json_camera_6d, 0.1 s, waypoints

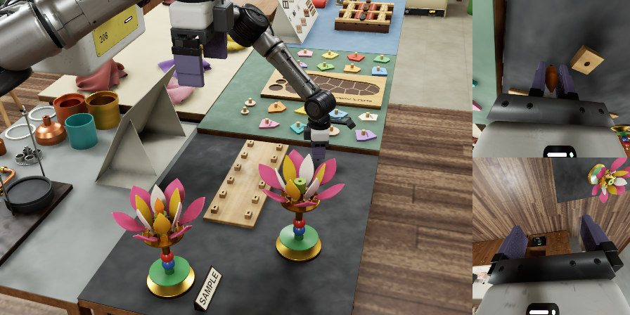R -50 -143 809, 5 83 55, 31 -54 79, 94. L 263 -15 1699, 5 83 55, -5 55 -83, 21. Base. Camera 975, -5 -83 -55
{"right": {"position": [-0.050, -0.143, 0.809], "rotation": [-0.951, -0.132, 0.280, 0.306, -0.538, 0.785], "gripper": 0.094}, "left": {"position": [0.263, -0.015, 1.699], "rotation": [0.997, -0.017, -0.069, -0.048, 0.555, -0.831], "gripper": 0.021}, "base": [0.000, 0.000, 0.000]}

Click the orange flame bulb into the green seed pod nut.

{"right": {"position": [-0.049, -0.143, 0.809], "rotation": [-0.951, -0.131, 0.281, 0.306, -0.539, 0.785], "gripper": 0.094}, "left": {"position": [0.276, -0.040, 1.642], "rotation": [0.998, -0.011, -0.066, -0.049, 0.554, -0.831], "gripper": 0.013}, "base": [0.000, 0.000, 0.000]}
